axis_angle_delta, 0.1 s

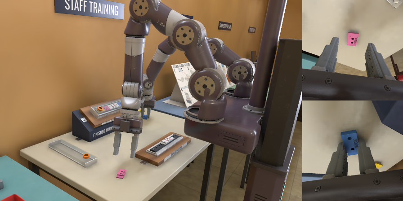R 539 -188 17, 16 -30 -94, 88 48 0, 23. L 284 305 68, -12 27 -96, -93 -38 1, 50. Base. Camera -216 936 500, 52 -81 -28, -82 -56 8

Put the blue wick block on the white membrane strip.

right position: 0.0 0.0 0.2; rotation: 0.31 -0.90 0.32 0.1; gripper: 1.8
left position: 0.0 0.0 0.0
base: 0.0 0.0 0.0
